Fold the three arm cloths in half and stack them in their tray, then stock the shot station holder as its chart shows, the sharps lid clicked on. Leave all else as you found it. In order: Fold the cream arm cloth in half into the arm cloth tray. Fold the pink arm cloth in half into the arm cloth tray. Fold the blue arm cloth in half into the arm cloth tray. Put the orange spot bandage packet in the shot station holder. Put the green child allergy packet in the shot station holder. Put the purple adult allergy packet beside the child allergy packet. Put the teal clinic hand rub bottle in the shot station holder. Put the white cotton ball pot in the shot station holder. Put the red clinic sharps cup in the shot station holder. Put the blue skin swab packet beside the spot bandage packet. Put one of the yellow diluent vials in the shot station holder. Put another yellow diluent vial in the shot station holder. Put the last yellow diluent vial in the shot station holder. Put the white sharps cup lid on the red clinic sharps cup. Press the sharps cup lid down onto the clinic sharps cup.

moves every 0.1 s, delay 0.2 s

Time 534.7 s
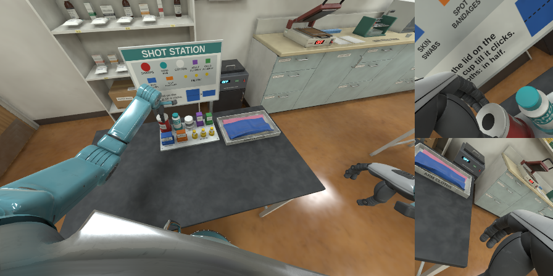C552 R608603285500600500522500598062t515508624i521586625m504585625e630516205 L439625385499600501536501407053t516490625i521422625m504422625e421591294

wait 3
L499502500
hold
L500502499
L500503499
hold
hold
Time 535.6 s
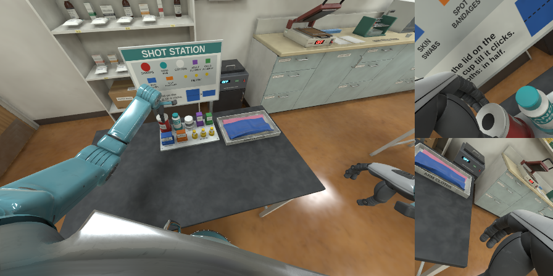C552 R608603285500600500522500598062t515508624i521586625m504585625e630516205 L439625384499600501536501407053t516490625i521422625m504422625e421591294

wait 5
L499502499
L500501499501500501500
L500501499
L500501499
hold
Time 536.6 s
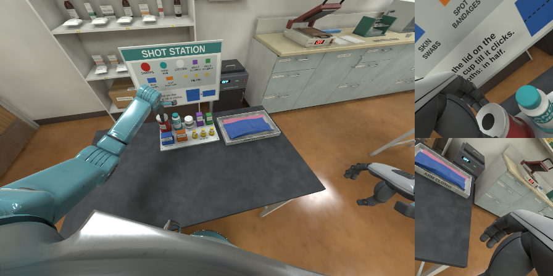C552 R608603285500600500522500598062t515508624i521586625m504585625e630516205 L439625384499600502536502407053t516490625i521422625m504422625e421591294

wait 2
L500502500
L500503500
hold
L499504499
hold
L500500500
